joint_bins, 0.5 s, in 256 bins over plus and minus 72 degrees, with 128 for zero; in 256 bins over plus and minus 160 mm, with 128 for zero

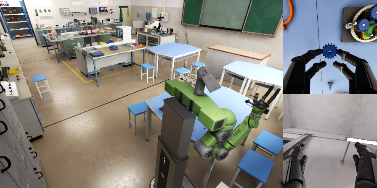R joints 5 -32 80 97 -4 47 -9, 325 -238 763, -8 -8 99, -99 -8 -9, 126, tips 18 -74 147, 18 74 147, -18 74 147, -18 -74 147. L joints 49 11 50 50 122 146 -2, 407 568 124, 0 -1 -100, -25 97 -1, 37, tips 18 26 147, 18 -28 146, -18 -17 144, -18 17 144. Torso joints 689. Base. Camera -676 -690 1233, 33 79 -51, 92 -39 0

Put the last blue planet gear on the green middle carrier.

128 128 128 128 128 128 128 255 128 128 128 128 128 128 128 128 128 128 128 128 147 159 106 110 139 114 122 45 128 128 128 128 128 128 128 128 128 128 128 128 128 128 128 128
